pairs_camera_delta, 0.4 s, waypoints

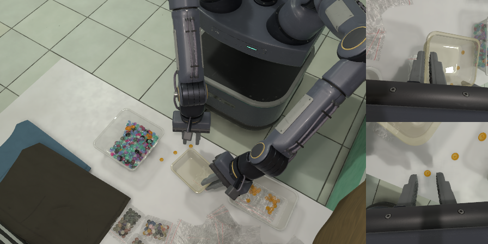R 26 59 1042, 1 61 79, -100 -4 4, 29. L 70 175 916, -59 40 70, -63 -77 -9, 7. Camera 968, -1 -51 -86

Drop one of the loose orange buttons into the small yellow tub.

R: position x=+0 y=+17 z=+25 rotation rx=+0.0 ry=-0.4 rz=+0.3 | L: position x=+0 y=+0 z=+0 grip=-2
